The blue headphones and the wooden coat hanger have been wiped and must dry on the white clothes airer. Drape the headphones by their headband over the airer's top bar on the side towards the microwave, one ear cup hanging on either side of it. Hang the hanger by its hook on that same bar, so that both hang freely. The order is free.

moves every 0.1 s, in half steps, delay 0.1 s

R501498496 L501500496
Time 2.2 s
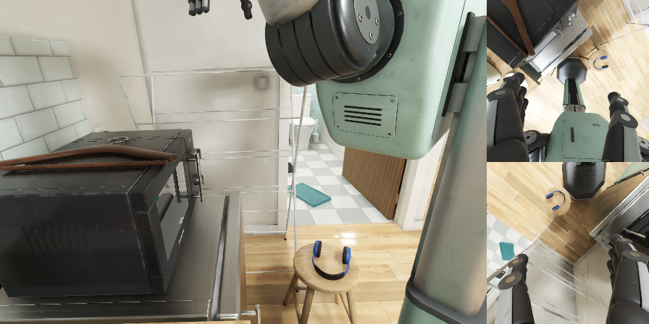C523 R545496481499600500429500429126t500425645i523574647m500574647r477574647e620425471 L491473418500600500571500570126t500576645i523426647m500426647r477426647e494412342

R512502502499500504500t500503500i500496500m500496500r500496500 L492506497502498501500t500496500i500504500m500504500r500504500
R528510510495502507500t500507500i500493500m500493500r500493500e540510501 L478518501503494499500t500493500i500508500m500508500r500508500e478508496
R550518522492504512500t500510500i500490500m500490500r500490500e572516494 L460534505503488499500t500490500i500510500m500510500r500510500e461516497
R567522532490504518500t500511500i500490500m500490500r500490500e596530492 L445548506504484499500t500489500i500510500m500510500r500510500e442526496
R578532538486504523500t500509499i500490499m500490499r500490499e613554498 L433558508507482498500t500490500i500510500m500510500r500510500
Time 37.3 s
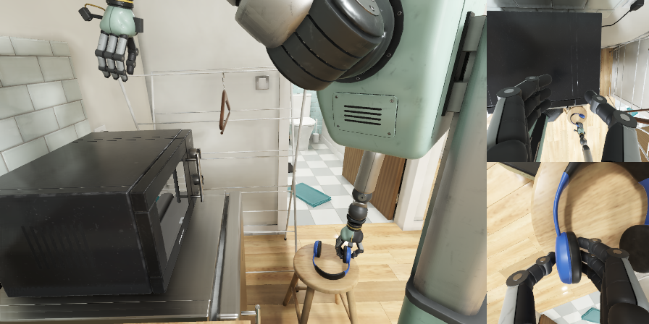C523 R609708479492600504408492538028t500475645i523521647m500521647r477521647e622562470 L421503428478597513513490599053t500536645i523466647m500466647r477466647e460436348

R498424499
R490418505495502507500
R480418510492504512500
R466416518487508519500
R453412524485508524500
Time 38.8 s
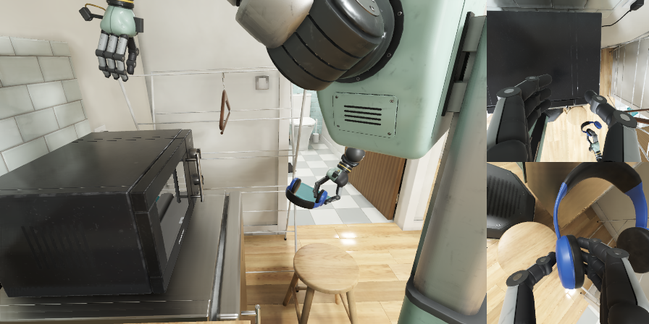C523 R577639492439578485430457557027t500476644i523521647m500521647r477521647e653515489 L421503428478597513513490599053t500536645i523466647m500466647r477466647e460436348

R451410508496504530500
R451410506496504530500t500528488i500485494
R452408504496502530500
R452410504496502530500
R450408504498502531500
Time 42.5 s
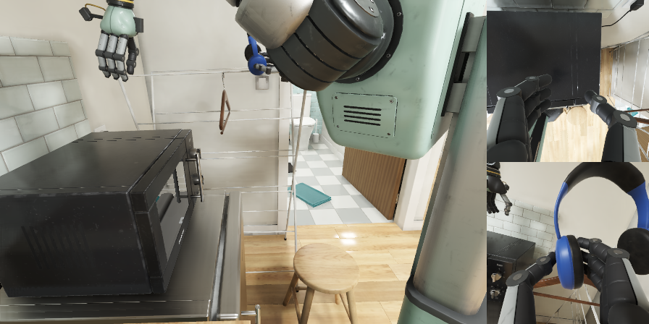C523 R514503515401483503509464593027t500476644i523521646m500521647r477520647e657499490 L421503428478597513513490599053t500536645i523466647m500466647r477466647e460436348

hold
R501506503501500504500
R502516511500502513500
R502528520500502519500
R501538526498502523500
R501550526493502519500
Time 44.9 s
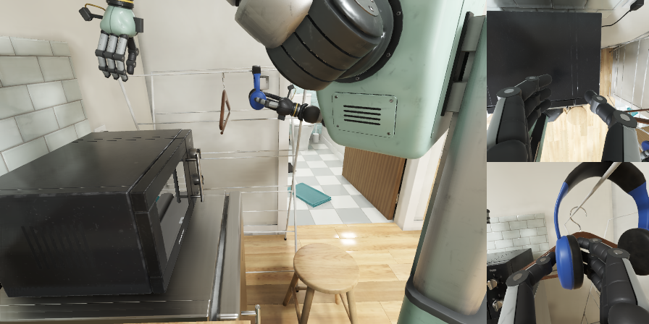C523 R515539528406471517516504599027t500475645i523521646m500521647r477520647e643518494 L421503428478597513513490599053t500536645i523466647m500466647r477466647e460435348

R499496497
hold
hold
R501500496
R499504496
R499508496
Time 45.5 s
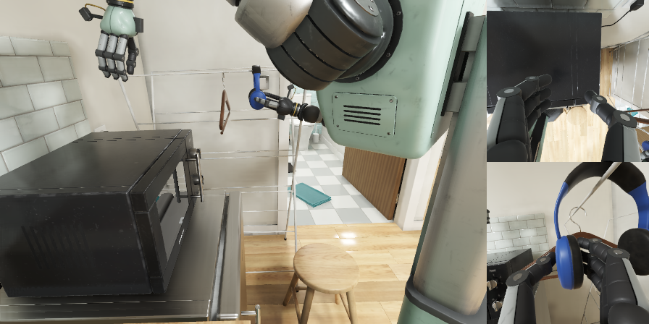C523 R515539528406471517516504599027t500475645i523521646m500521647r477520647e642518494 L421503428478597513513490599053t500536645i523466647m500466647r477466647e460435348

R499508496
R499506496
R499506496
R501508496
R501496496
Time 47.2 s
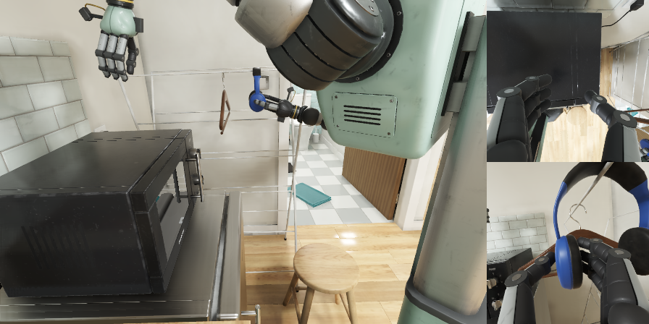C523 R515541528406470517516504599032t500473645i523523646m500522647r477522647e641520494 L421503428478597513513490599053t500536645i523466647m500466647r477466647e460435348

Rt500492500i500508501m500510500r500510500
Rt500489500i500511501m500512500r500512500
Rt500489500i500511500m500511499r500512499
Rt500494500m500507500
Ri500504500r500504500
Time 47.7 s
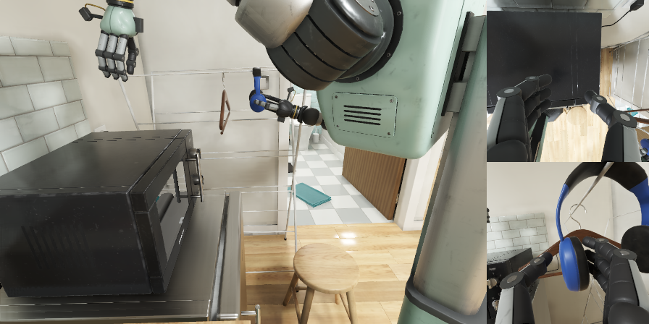C523 R515541528406470517516504599051t500464645i523533647m500533647r477533647e641520494 L421503428478597513513490599053t500536645i523466647m500466647r477466647e460435348

hold
hold
R506500496
R520504492
R539510491
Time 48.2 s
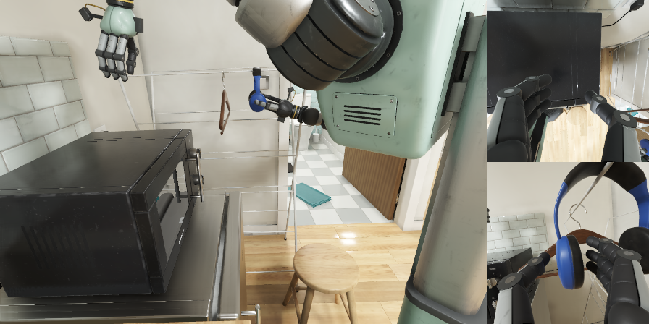C523 R515542528406470517516504599057t500462645i523537647m500537647r477537647e642520494 L421503428478597513513490599053t500536645i523466647m500466647r477466647e460435348

R558514486
R570518482
R572520481
R565518485
R549514488
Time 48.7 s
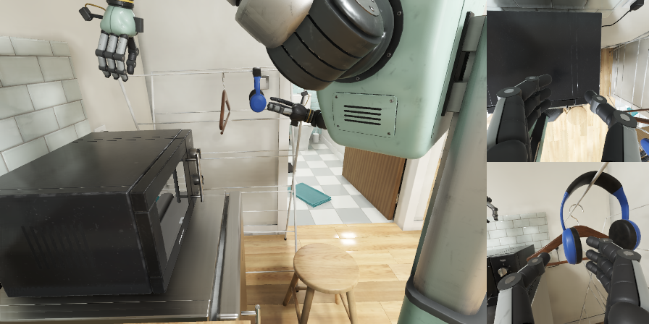C523 R531546525406470517516504599057t500462645i523537647m500537647r477537647e650517491 L421503428478597513513490599053t500536645i523466647m500466647r477466647e460435348

R531508492
R515502495
hold
R499498496
hold
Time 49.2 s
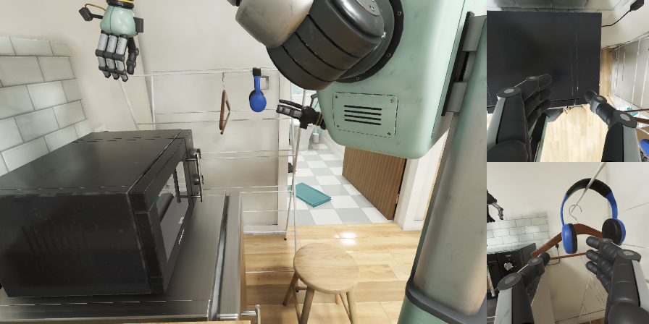C523 R538549524406470517516504599057t500462645i523537647m500537647r477537647e654516489 L421503428478597513513490599053t500536645i523466647m500466647r477466647e460436348

hold
hold
hold
hold
hold
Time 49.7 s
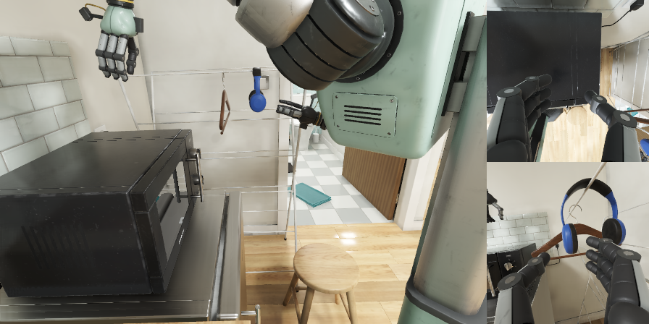C523 R538549524406470517516504599057t500462645i523537647m500537647r477537647e654516489 L421503428478597513513490599053t500536645i523466647m500466647r477466647e460435348

hold
hold
hold
hold
hold
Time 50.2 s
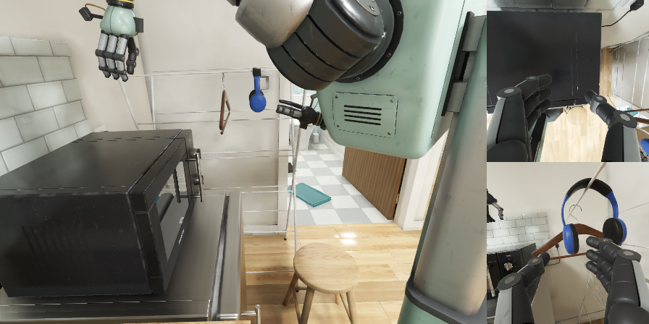C523 R538549524406470517516504599057t500462645i523537647m500537647r477537647e654516489 L421503428478597513513490599053t500536645i523466647m500466647r477466647e460436348

hold
hold
hold
hold
hold
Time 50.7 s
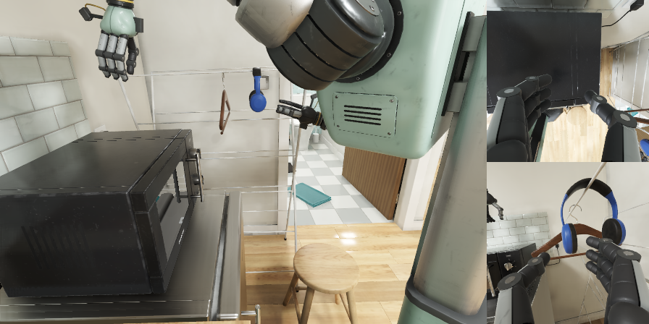C523 R538549524406470517516504599057t500462645i523537647m500537647r477537647e654516489 L421503428478597513513490599053t500536645i523466647m500466647r477466647e460436348

hold
hold
hold
hold
hold
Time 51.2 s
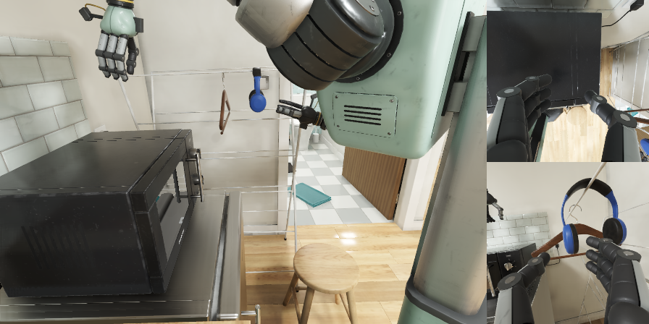C523 R538549524406470517516504599057t500462645i523537647m500537647r477537647e654516489 L421503428478597513513490599053t500536645i523466647m500466647r477466647e460436348

hold
hold
hold
hold
hold
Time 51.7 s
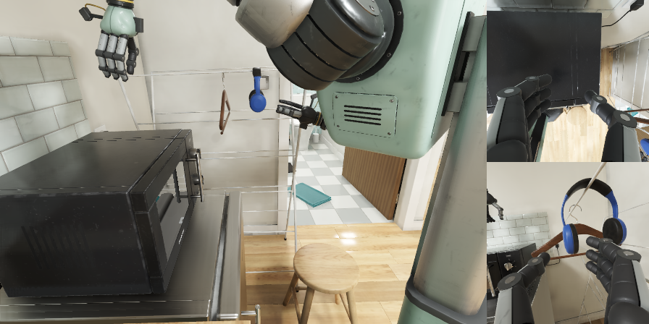C523 R538549524406470517516504599057t500462645i523537647m500537647r477537647e654516489 L421503428478597513513490599053t500536645i523466647m500466647r477466647e460436348

done
